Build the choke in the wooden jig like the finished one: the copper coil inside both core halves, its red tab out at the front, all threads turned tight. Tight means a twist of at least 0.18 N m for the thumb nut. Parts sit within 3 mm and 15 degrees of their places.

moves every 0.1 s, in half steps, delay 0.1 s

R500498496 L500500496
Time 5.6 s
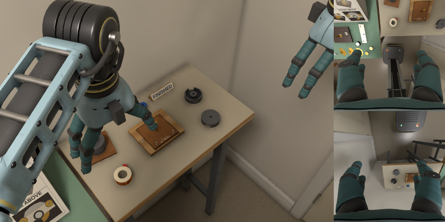C551 R568613366500600500421500439112t519434631i519566631m481566631r481434631e639564339 L473614331500600500579500561111t519566631i519434631m481434631r481566631e454571257

B504500500
B513500500
R498500499 L498500499 B525500500
B536500501
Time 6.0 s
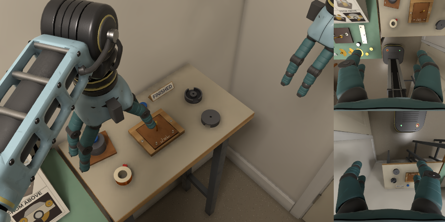C551 R566612369500600500421500439112t519434631i519566631m481566631r481434631e636564343 L470613333500600500579500562111t519566631i519434631m481434631r481566631e451571261

B544500501
B547500501
B546500501
B542500501
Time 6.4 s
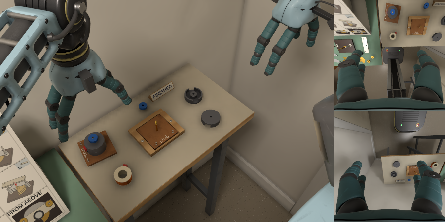C551 R552613386500600499421500438112t519434631i519566631m481566631r481434631e624564359 L457614350500600500579500562111t519566631i519434631m481434631r481566631e439571276

B534500500
B523500500
hold
hold
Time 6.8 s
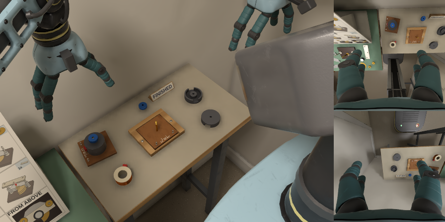C551 R545613394500600499421500438112t519434631i519566631m481566631r481434631e618564367 L450614359500600500579500562111t519566631i519434631m481434631r481566631e433570284

R506496491
hold
hold
hold
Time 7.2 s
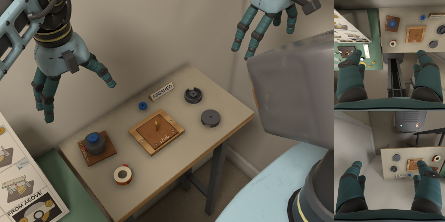C551 R547613393500600500421500438112t519434631i519566631m481566631r481434631e618564367 L451613357500600500579500562111t519566631i519434631m481434631r481566631e433571284

hold
hold
hold
hold
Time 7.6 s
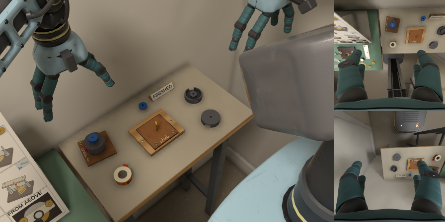C551 R546613394500600500421500438112t519434631i519566631m481566631r481434631e618564367 L451614358500600500579500562111t519566631i519434631m481434631r481566631e433571284

hold
hold
hold
hold
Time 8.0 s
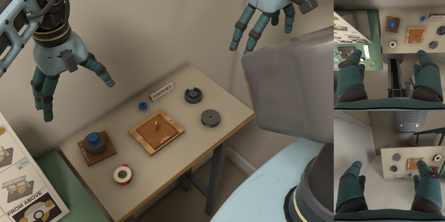C551 R546613394500600500421500438112t519434631i519566631m481566631r481434631e618564367 L451614358500600500579500562111t519566631i519434631m481434631r481566631e433571284

Rt500504500i500496500m500496500r500504500 L501486496
Rt500512500i500488500m500488500r500512500 L500470496
Rt500512500 L500444496
Rt500511500i500489500m500489500r500511500 L499420497
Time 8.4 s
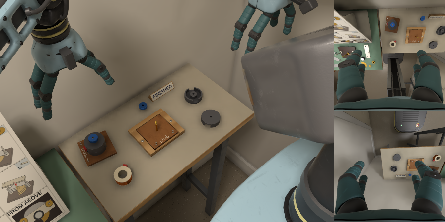C551 R546613393500600500421500438096t519444631i519557632m481557632r481443632e618564367 L451610357500600500579500562111t519566631i519434631m481434631r481566631e434570284

Rt500511499i500490499m500490499r500510499 L501400498
Rt500511500i500489500m500489500r500511500 L501388496
Rt500503500i500494500m500494500r500506500 L501386496e547456517
Rt500516500i500475499m500475499r500525499 L502390494e554450515
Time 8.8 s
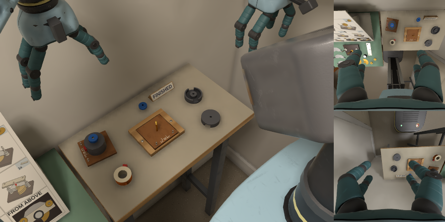C551 R546613393500600500421500438074t519456631i519546631m481546631r481454631e618564367 L451594358500600500579500562111t519566631i519434631m481434631r481566631e439564286

Rt500504500i500494500m500494500r500506500 L501410496e550456514
Rt500518497i500475496m500475496r500525496 L501432496e543466511
Rt500494500i500508500m500508500r500492500 L500460496e529480508
Rt500493500
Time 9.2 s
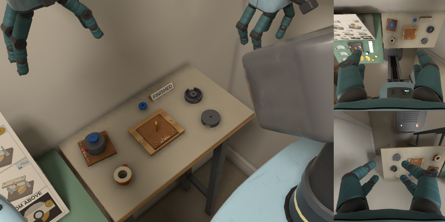C551 R546613393500600500421500438044t519468630i519528630m481528630r481472630e618564367 L451582358500600500579500562111t519566631i519434631m481434631r481566631e446558287

hold
hold
hold
hold
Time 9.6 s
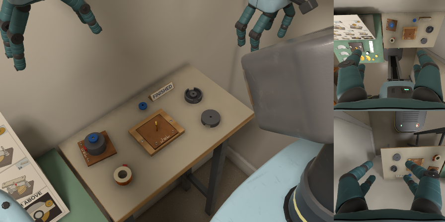C551 R546613393500600500421500438068t519458631i519542631m481542631r481458631e618564367 L451581357500600500579500562111t519566631i519434631m481434631r481566631e447557287

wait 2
R500498496
R500498494 L500500494
hold
L500498494
R500498496
hold
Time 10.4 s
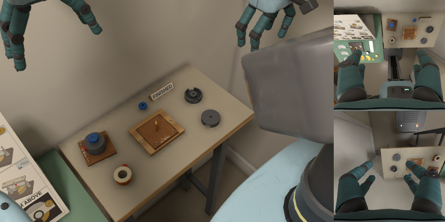C551 R546613393500600500421500438068t519458631i519542631m481542631r481458631e618564366 L451581357500600500579500562111t519566631i519434631m481434631r481566631e446557287

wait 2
R504498501502498501500
R512500513502494505500 L500500496
R524502531503486510500e523526501
R537508552502476516500e534542501
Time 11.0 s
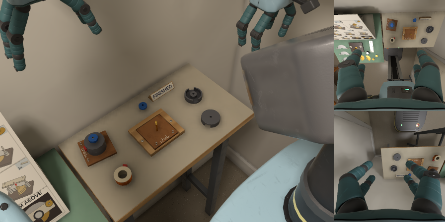C551 R547613395498600500423499436068t519458631i519542631m481542631r481458631e620566367 L451581357500600500579500562111t519566631i519434631m481434631r481566631e446557287

R551518570501466520500e542560502
R561536583504454523500e547584506
R563558590505440526500e545604512
R557584590507426526500
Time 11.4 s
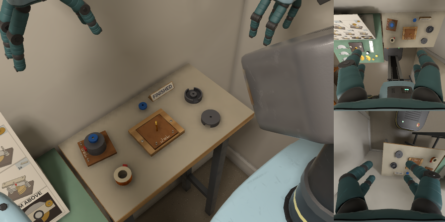C551 R556617407486599499439490421068t519458631i519542631m481542631r481458631e627578367 L451581357500600500579500562111t519566631i519434631m481434631r481566631e446557287

R535612583509412525500e516636530
R508636572513396522500e492642540
R469652555516380519500e464644552
R431658537519366516500e434636562
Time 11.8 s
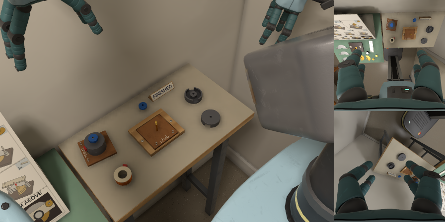C551 R559636420474596492487489401068t519457631i519542631m481542631r481458631e628599372 L451581357500600500579500562111t519566631i519434631m481434631r481566631e446557287

R395652520523352512500e409624565
R365638504529344508500e384600569
R348616493533340503500e367574567
R344592485536342497500e361546561
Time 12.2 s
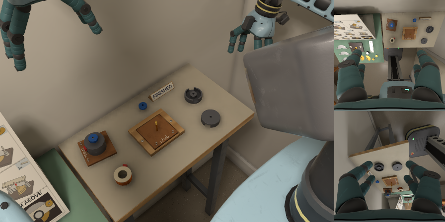C551 R542659423478596484562501422068t519457631i519542631m481542631r481458631e613617383 L451581357500600500579500562111t519566631i519434631m481434631r481566631e446557287

R352566481537350493500e363526550
R369544484537362489500e371508541
R389526487535380488500e388494530
R411514490531402487500e407490521
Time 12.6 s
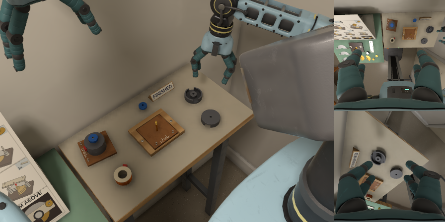C551 R521668421493599490599506487068t519457631i519542631m481542631r481458631e593619390 L451581357500600500579500562111t519566631i519434631m481434631r481566631e446557287

R436504493524426488500e429484515
R458500496516452492500
hold
hold
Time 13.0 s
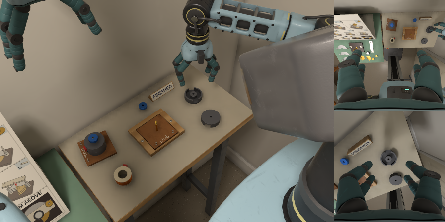C551 R513669421500600499598500520068t519457631i519542631m481542631r481458631e584617392 L451581357500600500579500562111t519566631i519434631m481434631r481566631e446557287

R497498497
hold
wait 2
R501508498
R501522498
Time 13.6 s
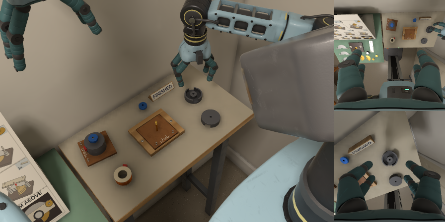C551 R513669420500600500598500522068t519457631i519542631m481542631r481458631e584617392 L451581357500600500579500562111t519566631i519434631m481434631r481566631e446557287

R501542498
R501556498500498500500
R501556496
R499546497
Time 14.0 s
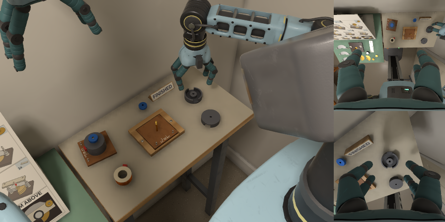C551 R513675421500600500598500522068t519457631i519542631m481542631r481458631e583620391 L451581357500600500579500562111t519566631i519434631m481434631r481566631e446557287

R501530496502500501500
hold
hold
R501500498
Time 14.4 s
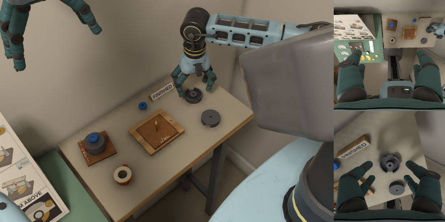C551 R513680421500600500598500522068t519457631i519542631m481542631r481458631e584621391 L451581357500600500579500562111t519566631i519434631m481434631r481566631e446557287

hold
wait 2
R499506497t500505500i500496500m500496500r500504500
R501516498
R501528498t500505500
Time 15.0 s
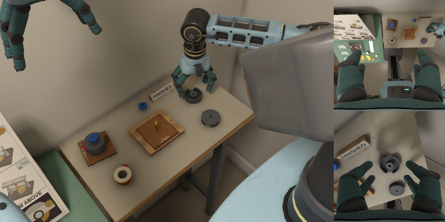C551 R513681421500600500598500522065t519460631i519541631m481541631r481459631e583622391 L451581357500600500579500562111t519566631i519434631m481434631r481566631e446557287

R501536498500498500500t500505500i500496500m500496500r500504500
R501538498t500505500i500495500m500495500r500505500
R501532498t500505500
R501522496t500505500i500495500m500495500r500505500
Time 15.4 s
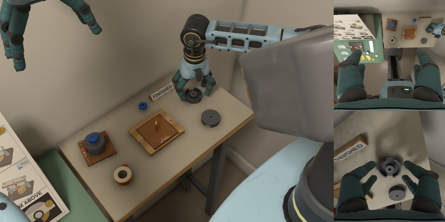C551 R513686421500600500597500523054t519466631i519536632m481536632r481464632e583624390 L451581357500600500579500562111t519566631i519434631m481434631r481566631e446557287

R501510496t500505500i500495500m500495500r500505500
Rt500505500i500495500m500495500r500505500
Rt500505500i500495500m500495500r500505500
Rt500499500i500494500m500494500r500506500
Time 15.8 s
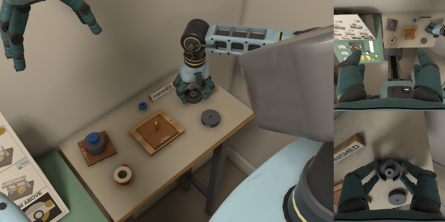C551 R513688421500600500597500523044t519471631i519531632m481531632r481469632e583624390 L451581357500600500579500562111t519566631i519434631m481434631r481566631e446557287

Rt500499500i500498500m500499500r500506500
Rt500502499i500498499m500498499r500502499
Rt500510498i500488497m500487497r500513497
Rt500517496i500475492m500475492r500524492
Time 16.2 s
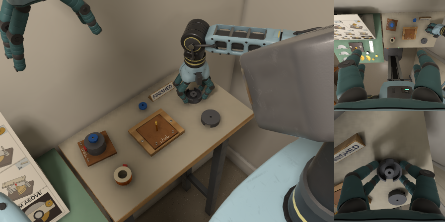C551 R513688421500600500597500523042t519471631i519530631m481530631r481471632e583624390 L451581357500600500579500562111t519566631i519434631m481434631r481566631e446557287

Rt500520494i500468488m500468488r500531488
hold
Ri500470489
Rm500471489
hold
R501488498
R501472498
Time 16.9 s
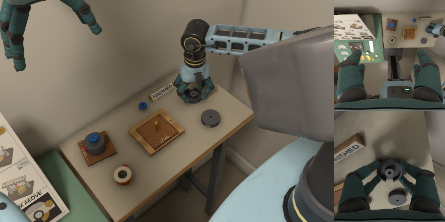C551 R513688421500600500597500523037t519474630i519527631m481527631r481474631e583624390 L451581357500600500579500562111t519566631i519434631m481434631r481566631e446557287

R495444491500498500500
R485416479500492500500
R465406453500484500500
R440420424500472500500
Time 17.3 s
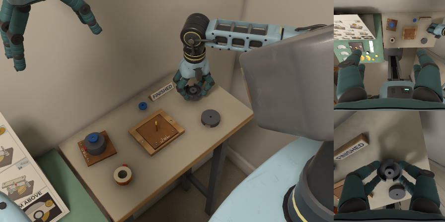C551 R512680419500600500597500525037t519474630i519527631m481527631r481474631e583621391 L451581357500600500579500562111t519566631i519434631m481434631r481566631e446557287

R419448401501462498500
R408472385501454498500
R403488381500452500500
R403496381500452500500
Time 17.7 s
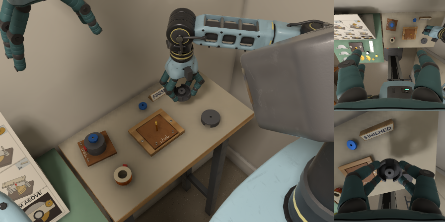C551 R500672405500600501590499544037t519474630i519527631m481527631r481474631e573620391 L451581357500600500579500562111t519566631i519434631m481434631r481566631e446557287

R416498393500458500500
R433498415500468500500
R455498441499478502500
hold
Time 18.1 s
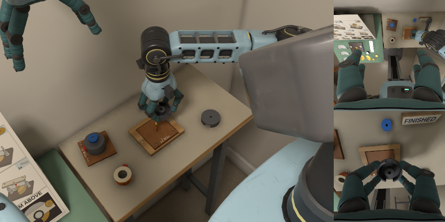C551 R487672390500600501579499562037t519474630i519527631m481527631r481474631e562621389 L451581357500600500579500562111t519566631i519434631m481434631r481566631e446557287

hold
R499498493
hold
hold
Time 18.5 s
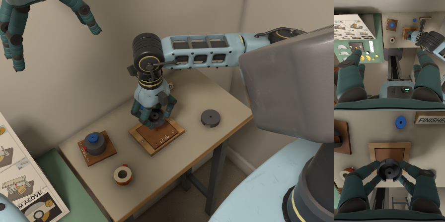C551 R484672387500600500576500565037t519474630i519527631m481527631r481474631e561621389 L451581357500600500579500562111t519566631i519434631m481434631r481566631e446557287

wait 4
R503498499
hold
hold
hold
R503500499
R505504498500498500500
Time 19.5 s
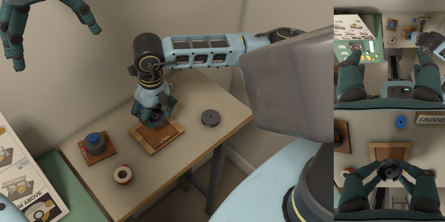C551 R485672387500600500576500565037t519474630i519527631m481527631r481474631e561621389 L451581357500600500579500562111t519566631i519434631m481434631r481566631e446557287

R505508498
R505510498
R503512497
R503512497i501470489m501471489r501529489
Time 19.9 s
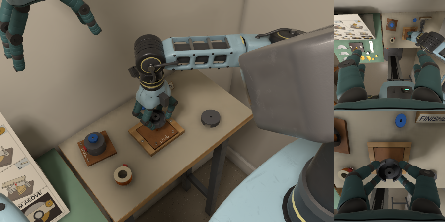C551 R485673387500600500576500565037t519474630i519527631m481527631r481474631e562622389 L451581357500600500579500562111t519566631i519434631m481434631r481566631e446557287

R501514498i501470489m501471489r501529489
R501514498i501471489m501471489r501529489
R501514498i501471489m501471489r501529489
R501514498i501470489m501471489r501529489
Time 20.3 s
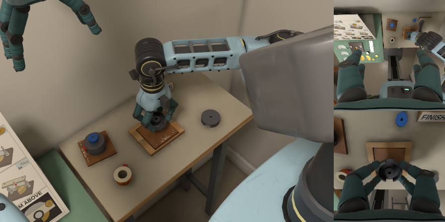C551 R485676387500600500576500565037t519474630i519527631m481527631r481474631e562623388 L451581357500600500579500562111t519566631i519434631m481434631r481566631e446557287

R501514498i501470489m501471489r501529489
R501514498t499518494i501470489m501471489r501529489
R501514498i501471489m501471489r501529489
R503514499i501471489m501471489r501529489
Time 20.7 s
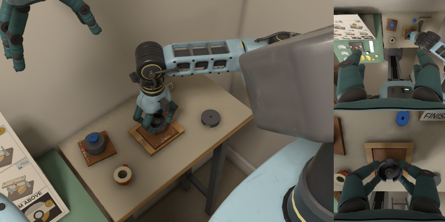C551 R485678387500600500576500565036t519474630i519527631m481528631r481474631e562624388 L451581357500600500579500562111t519566631i519434631m481434631r481566631e446557287

R503514499i502471489m502471489r502529489
R503514499i502470489m502471489r502529489
R501514498i502470489m502471489r502529489
R501514498i502471489m502471489r502529489
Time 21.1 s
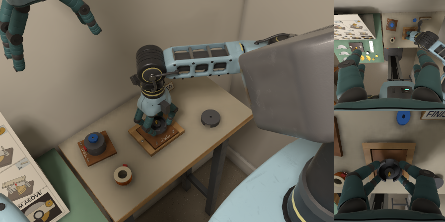C551 R485681387500600500576500565036t519474630i519527631m481528631r481474631e562625388 L451581357500600500579500562111t519566631i519434631m481434631r481566631e446557287

R501514496i502471489m502471489r502529489
R501514496i502471489m502471489r502529489
R501514498i502470489m502471489r502529489
R501514498i502470489m502471489r502529489
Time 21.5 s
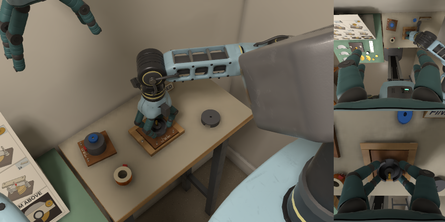C551 R485683387500600500576500565036t519474630i519527631m481528631r481474631e562626387 L451581357500600500579500562111t519566631i519434631m481434631r481566631e446557287

R501514498i502471489m502471489r502529489
Ri502471489m502471489r502529489
Ri502471489m502471489r502529489
Ri502471488m502471489r502529488
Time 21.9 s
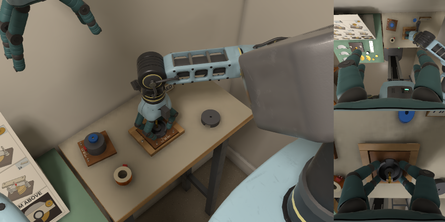C551 R485685387500600500576500565036t519474630i519527631m481528631r481474631e562626387 L451581357500600500579500562111t519566631i519434631m481434631r481566631e446557287

R503502499i502471488m502471489r502529488
Ri502471489m502471489r502529489
Ri502471489m502471489r502528489
Rt499514496i502478493m502478493r502522493
R501500498t500505499i501492498m501492498r501508498
Rt500499500i500501500m500501500r500499500
R501498498t500497500i500503500m500503500r500497500
R501494498t500495500i500504500m500504500r500495500
R501482498t500490500i500509500m500509500r500490500
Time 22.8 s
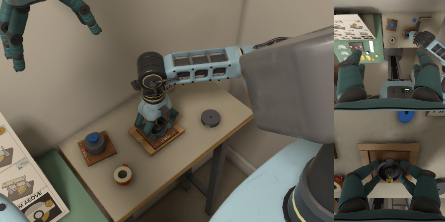C551 R485685387500600500576500565042t519472630i519530631m481531631r481471631e562626387 L451581357500600500579500562111t519566631i519434631m481434631r481566631e446557287

R501466498t499490501i500509500m500509500r500490500
R497438492500502500500t499494501i500505500m500505500r500494500
R490420481500506500500t499499500m500501500r500498500
R472428452500518500500t500501500
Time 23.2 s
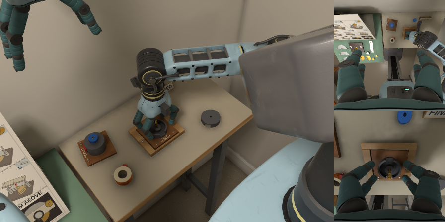C551 R485679387499600500576500565059t519462631i519538631m481538631r481462631e562624388 L451581357500600500579500562111t519566631i519434631m481434631r481566631e446557287

R453452423501532498500
R439476400501542498500
R433490389500546500500
R430496385500546500500
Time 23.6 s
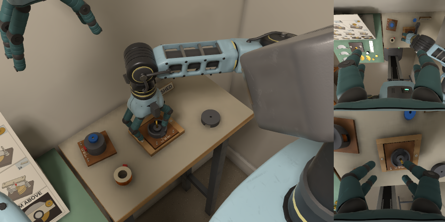C551 R478672376500600501586500552058t519463631i519538631m481538631r481462631e552623385 L451581357500600500579500562111t519566631i519434631m481434631r481566631e446557287

R432502386500546500500
R438518393500544500500
R445534407499538502500
R462544433499528502500
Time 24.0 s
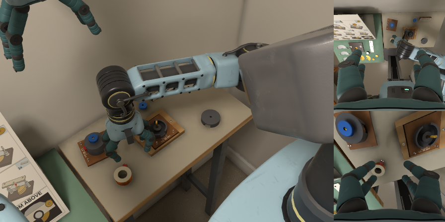C551 R467673359501600501596499529058t519463631i519538631m481538631r481462631e539625377 L451581357500600500579500562111t519566631i519434631m481434631r481566631e446557287

R480544459
R492532482
R499518493
hold
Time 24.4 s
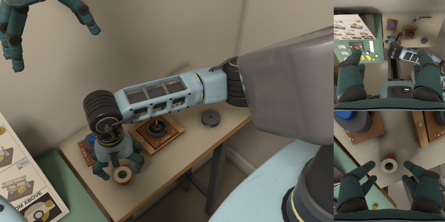C551 R463679352501600500598499520058t519463631i519538631m481538631r481462631e536627373 L451581357500600500579500562111t519566631i519434631m481434631r481566631e446557287

hold
hold
hold
hold
R503510499t500505500i500495500m500495500r500505500
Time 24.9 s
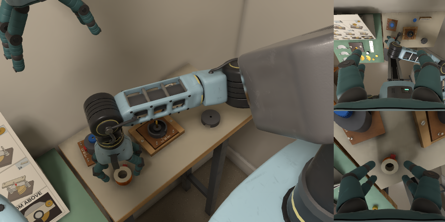C551 R463680352500600500598500520058t519463631i519538631m481538631r481462631e537627373 L451581357500600500579500562111t519566631i519434631m481434631r481566631e446557287

R503524497
R503534497t500505500i500495500m500495500r500505500
R503536497t500505500i500495500m500495500r500505500
R503526497t500505500i500495500m500495500r500505500
